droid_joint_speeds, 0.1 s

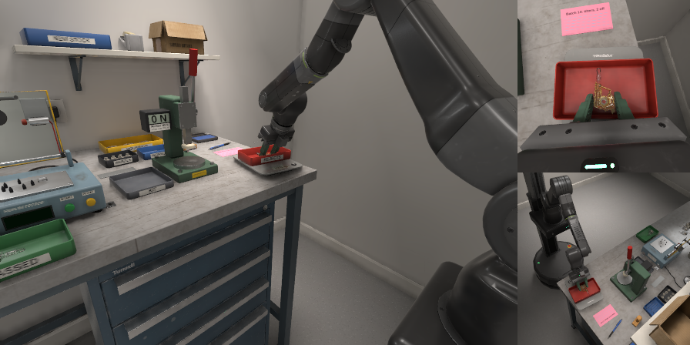R joints 11 54 66 4 31 -8, 743 -197 40, 47 -6 -88, -12 -99 0, 38. Torso joints 491. Camera 105 428 324, 69 -63 -37, -67 -74 2

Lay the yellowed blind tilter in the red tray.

[0.00, 0.00, 0.00, 0.00, 0.00, 0.00, 0.56, 0.000]
